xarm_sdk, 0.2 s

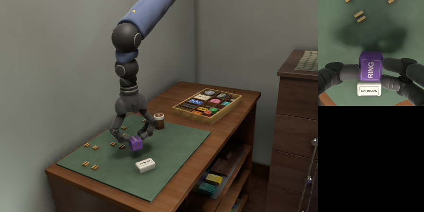R 756 121 85, 0 0 -100, -69 -72 0, 32, tips 0 -28 159, 15 26 160, -15 26 160. Camera 321 902 597, 36 -84 -40, -93 -36 -7
arm.set_servo_cartesian([755.8, 120.9, 84.7, 179.9, -0.2, -43.8])
arm.set_gripper_position(178)
arm.move_thumb(0.0, -28.4, 158.8)
arm.move_index(15.2, 26.0, 160.3)
arm.move_middle(-15.2, 26.1, 160.2)

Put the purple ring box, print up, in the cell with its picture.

arm.set_servo_cartesian([735.5, 79.0, 98.7, 179.9, -0.1, -49.8])
arm.set_gripper_position(97)
arm.move_thumb(0.0, -23.4, 156.5)
arm.move_index(15.2, 21.0, 158.2)
arm.move_middle(-15.2, 22.3, 158.9)
